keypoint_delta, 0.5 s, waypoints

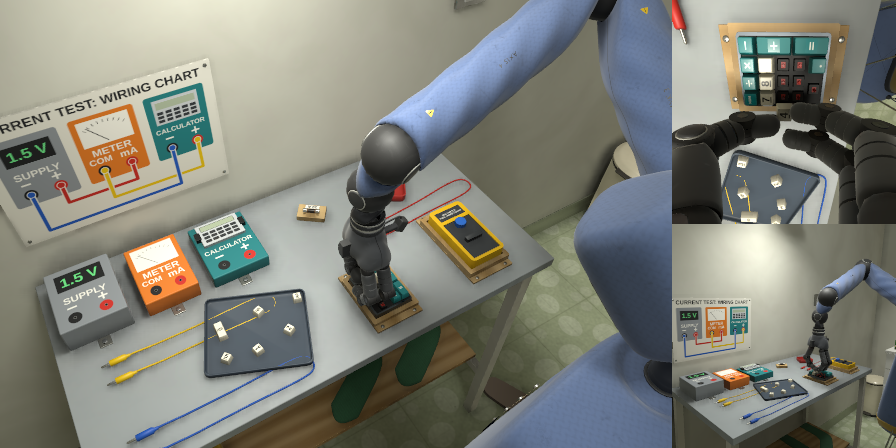R 56 895 655, -1 100 0, 46 0 -89, 5, tips 0 -16 159, 15 15 161, -15 9 159. Camera 954, 0 74 68, 100 -1 0

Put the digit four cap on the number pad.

R507506508505500496500500505t500503499i500497499m500500500
